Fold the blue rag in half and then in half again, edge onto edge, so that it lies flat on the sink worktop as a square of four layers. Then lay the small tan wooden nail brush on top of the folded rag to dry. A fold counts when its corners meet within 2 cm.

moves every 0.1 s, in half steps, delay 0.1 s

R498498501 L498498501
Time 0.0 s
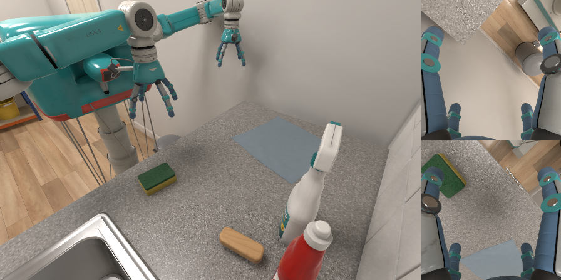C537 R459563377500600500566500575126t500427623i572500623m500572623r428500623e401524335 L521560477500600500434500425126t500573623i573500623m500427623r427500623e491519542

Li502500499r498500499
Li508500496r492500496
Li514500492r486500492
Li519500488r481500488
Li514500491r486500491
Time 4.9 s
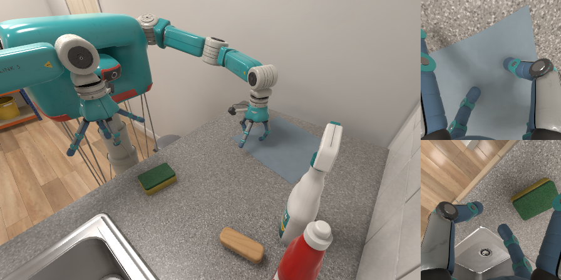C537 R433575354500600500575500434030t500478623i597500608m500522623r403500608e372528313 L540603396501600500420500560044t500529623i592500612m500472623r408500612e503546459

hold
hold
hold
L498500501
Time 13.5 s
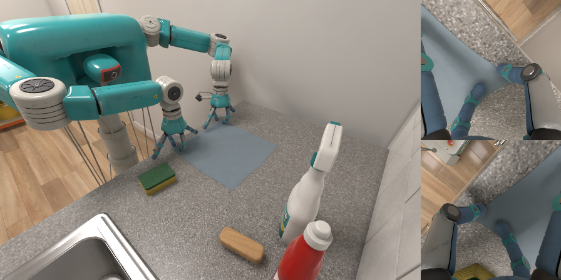C537 R469609385500600500574499433020t500483623i596500608m500516623r404500608e408547347 L510609431500600500426500567022t500517623i594500610m500482623r406500611e508550503

Rt500505500m500496500 Lt500495500i502500498m500504500
R498500501t500505500m500496501 Lt500495500m500504501
Rt500505500m500496501 Lt500495500m500504501
Rt500505500m500496501 Lt500495500m500504501
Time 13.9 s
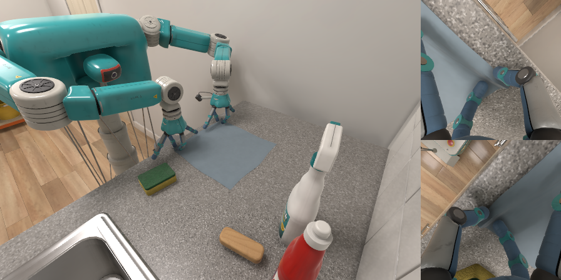C537 R469609386500600500574500433009t500489623i596500608m500511623r404500608e408547347 L510609431500600500426500567010t500511623i594500611m500487623r407500611e508550503

Rt500505500m500495500 Lt500495500m500504500
Rt500505500m500496500 Lt500495500m500504500
R498502501t500505500m500496501 Lt500495500m500504501
R498502501t500506500m500495501 Lt500495500m500504501
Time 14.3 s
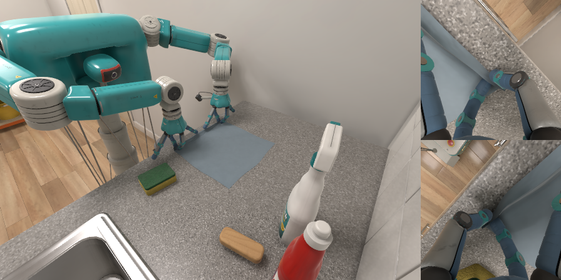C537 R468608386500600500574500433001t500493624i596500608m500507623r404500608e408547347 L510609431500600500426500567002t500506624i594500611m500492623r407500611e508550503

Rt500504498m500498499 Lt500494499
R498502501t500509495i499500501m500490495r501500501 Lt500495498m500503498
Rt500515492i496500503m500483490r504500503 L498504501t500491495i501500499m500511494r498500498
Rt500517490i493500505m500479487r507500505 L498502501t500486492i499500501m500517490r501500501
Ri495500504r505500504 Lt500485491i496500503m500520488r504500503
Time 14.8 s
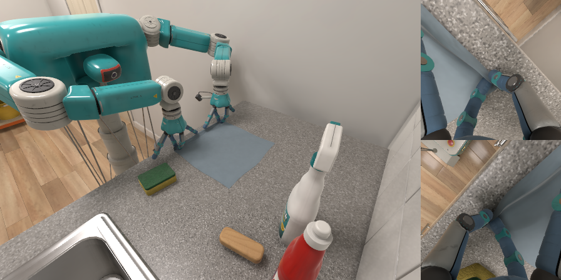C537 R468608386500600500574500433000t500494625i594500611m500507624r406500611e408547347 L510609431500600500426500567000t500505625i594500611m500492624r407500611e508550503

Ri495500504r505500504 Li494500504m500520488r505500504
Ri494500504r506500504 Li494500504r505500504
Li494500504r505500504
Ri494500504r506500504 Li494500504
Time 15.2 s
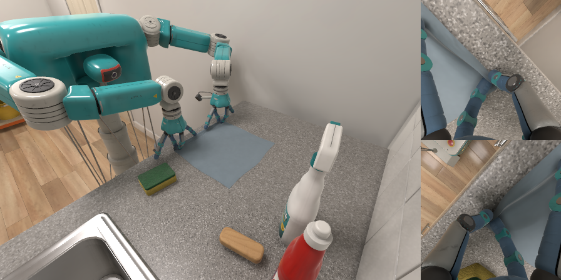C537 R468608386500600500574500433000t500494625i587500616m500507624r413500616e408547347 L510609431500600500426500567000t500505625i587500615m500492624r412500615e508550503

Ri494500503r506500503 Li494500503
Ri494500503r506500503 Li494500503
Ri494500503r506500503 Li495500503
R498498501i495500503r505500503 L497498504i495500503
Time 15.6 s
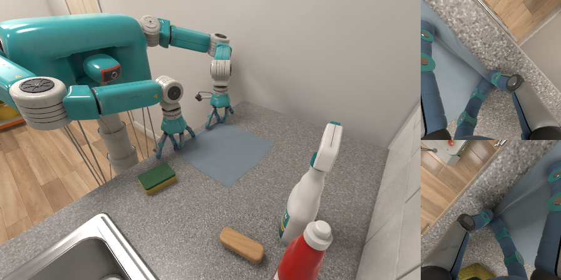C537 R468608386500600500574500433000t500494625i580500619m500507624r420500619e408547347 L510609431500600500426500567000t500505625i580500619m500492624r415500617e508550503

R493488504 L495490507
R488478511 L489478513i498500501
R477472521 L477472521
R464474530i499500500 L465472532
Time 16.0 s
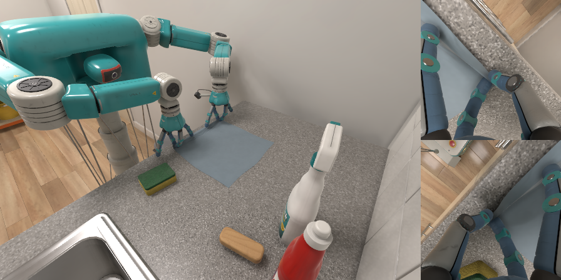C537 R466605388500600500574500433000t500494625i576500622m500507624r424500622e407545346 L507606434500600500426500567000t500505625i577500622m500493624r415500617e508548505

R453480540 L454480542
R454482542 L456482541i499500500
R478468518496500497500 L481468519
R509452491495500494500 L510452493
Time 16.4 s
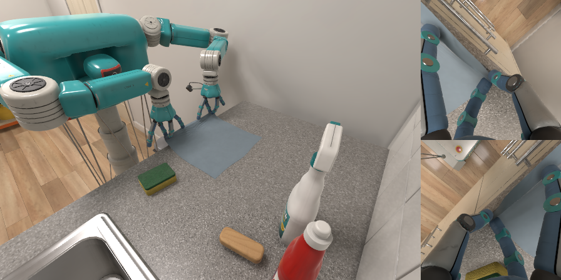C537 R458601395500600499575499433000t500494625i575500622m500507624r424500622e406545345 L499602441500600500425500567000t500505625i576500622m500493624r415500617e507545512

R531450473495500491500 L533450472
R542458463494500492500 L542458460
R548466457494500492500 L548466457
R549474456494500492500e504476503 L549476455
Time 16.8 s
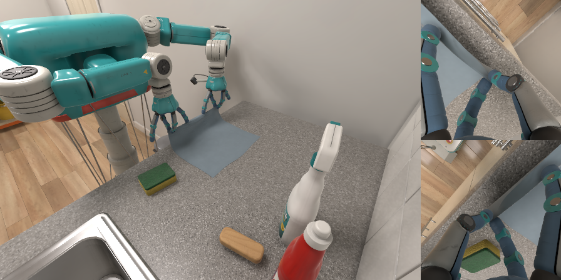C537 R465592388506600495574492433000t500494625i575500622m500507624r424500622e407539344 L507593434500600500425500567000t500505625i576500622m500493624r415500617e509542507

R549486455494500492500e505480504 L549486455
R544496459494500492500 L544496459
R535500468495500491500 L535502468
R527500477496500493500 L527500477
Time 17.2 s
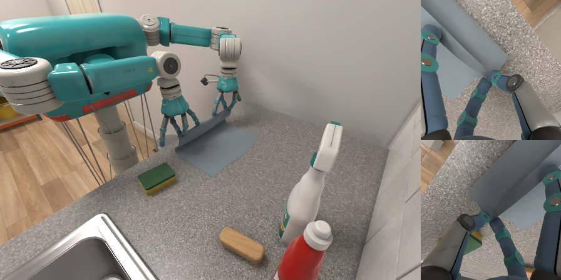C537 R477590378513599491573484434000t500494625i575500622m500507624r424500622e408535345 L518591424499600500425499567000t500505625i576500622m500493624r415500617e510542495

R512500489 L512500489
R502498499
hold
hold
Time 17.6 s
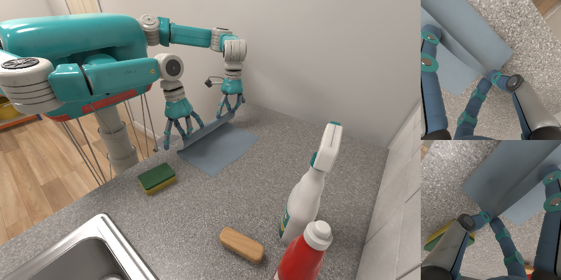C537 R478590377514598490573482434000t500494625i575500622m500507624r424500622e408535345 L520591422500600500425500567000t500505625i576500622m500493624r415500617e510542494

L498496501
hold
hold
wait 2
R510500493499500498500 L509498491
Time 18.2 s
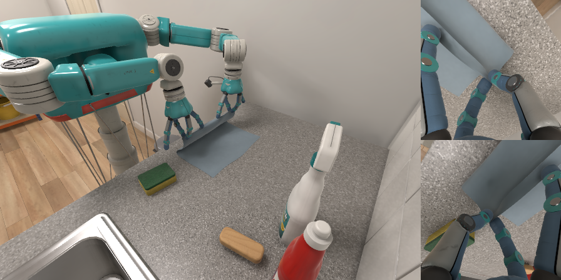C537 R478590377514598490573482434000t500494625i575500622m500507624r424500622e408535345 L520591422500600500425500567000t500505625i576500622m500493624r415500617e510542494

R522502482498500496500 L520502478502500499500
R531510473497498495500 L530510471
R537516467495498496500 L537516467
R539522466495500496500 L539522466
